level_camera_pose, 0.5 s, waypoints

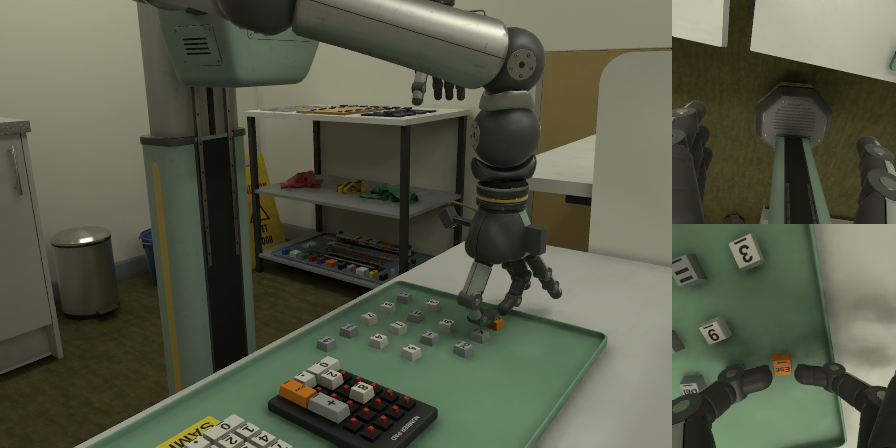R 198 311 654, 2 100 2, 76 -3 65, 17, tips 0 -19 129, 23 102 130, 0 16 130, -23 103 129. L 178 51 1041, 0 100 0, -53 0 -85, 126, tips 0 76 145, 23 -74 147, 0 -74 147, -23 -74 147. Base. Camera 327, 0 27 96, 100 2 0
R549578413502600502576497565017t500500500i500500500m500500500r500500500 L544513510500600500447500415126t500500500i500500500m500500500r500500500 B500500500

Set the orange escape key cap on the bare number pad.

R549579413502600501576498565000t500505498i500497503m500492498r500495504
